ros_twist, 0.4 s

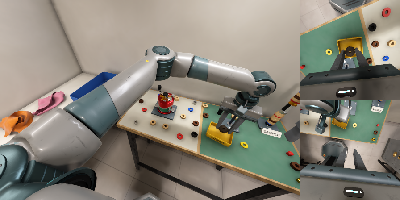R 435 -247 1047, 0 0 -100, 8 -100 0, 29. L 574 -147 841, 0 0 -100, 14 99 0, 43. Base. Camera 130 34 1319, 66 33 -67, 44 -90 0

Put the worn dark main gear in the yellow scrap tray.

right_twist: {linear: {x: 0.000, y: 0.000, z: 0.000}, angular: {x: 0.00, y: 0.00, z: 0.00}}
right_gripper: {position: 0.029}
left_twist: {linear: {x: -0.003, y: 0.003, z: -0.082}, angular: {x: 0.00, y: 0.00, z: -0.02}}
left_gripper: {position: 0.033}
cmd_vel: {linear: {x: 0.000, y: 0.000}, angular: {z: 0.000}}
